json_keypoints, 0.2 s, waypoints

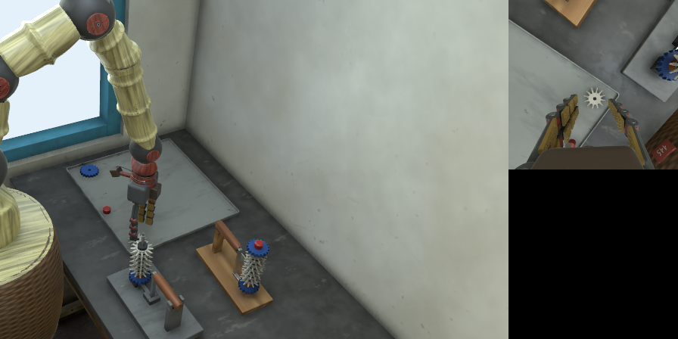R 436 -1 61, -1 0 -100, -77 -63 1, 64. Base. Camera -174 -1085 1295, 53 58 -62, 81 -56 17
{"arm": {"points": [436.6, -0.8, 181.1, 468.4, 25.5, 60.8, 403.1, -27.9, 61.4]}, "base": [0.0, 0.0, 0.000]}

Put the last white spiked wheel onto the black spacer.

{"arm": {"points": [434.5, -2.9, 165.7, 465.0, 22.5, 45.4, 402.1, -29.1, 46.0]}}
